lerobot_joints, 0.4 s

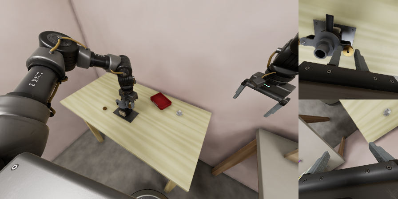R joints 131 26 -134 95 -63 34 -168, 558 -282 330, 0 0 -100, 64 77 0, 110. L joints 102 31 -126 90 -61 11 -49, 565 294 125, 0 0 -100, -30 -95 0, 35. Torso joints 796. Base. Camera 128 24 675, 68 21 -71, 30 -95 0
{"right_j1.pos": 130.6, "right_j2.pos": 26.2, "right_j3.pos": -134.3, "right_j4.pos": 94.8, "right_j5.pos": -63.3, "right_j6.pos": 33.7, "right_j7.pos": -167.5, "right_grip.pos": 100, "left_j1.pos": 102.5, "left_j2.pos": 30.8, "left_j3.pos": -126.0, "left_j4.pos": 90.1, "left_j5.pos": -60.5, "left_j6.pos": 10.8, "left_j7.pos": -48.6, "left_grip.pos": 32, "t1.pos": 796.2, "forward.pos": 0.0, "left.pos": 0.0, "turn_left.pos": 0.0}

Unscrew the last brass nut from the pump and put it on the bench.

{"right_j1.pos": 130.6, "right_j2.pos": 26.2, "right_j3.pos": -134.3, "right_j4.pos": 94.9, "right_j5.pos": -63.3, "right_j6.pos": 33.6, "right_j7.pos": -167.4, "right_grip.pos": 100, "left_j1.pos": 102.9, "left_j2.pos": 30.4, "left_j3.pos": -127.3, "left_j4.pos": 90.2, "left_j5.pos": -59.3, "left_j6.pos": 11.0, "left_j7.pos": -107.4, "left_grip.pos": 32, "t1.pos": 797.2, "forward.pos": 0.1, "left.pos": 0.0, "turn_left.pos": 0.0}
